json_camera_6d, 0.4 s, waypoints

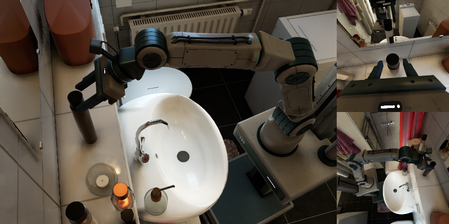R -215 -38 739, -80 44 42, -18 -83 53, 56. Camera 2040, 4 -54 -84
{"arm": {"position": [-0.215, -0.038, 0.739], "rotation": [-0.578, -0.343, -0.741, -0.184, -0.829, 0.528], "gripper": 0.056}}

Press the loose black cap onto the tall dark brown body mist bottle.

{"arm": {"position": [-0.153, -0.059, 0.728], "rotation": [-0.578, -0.343, -0.741, -0.185, -0.829, 0.528], "gripper": 0.110}}
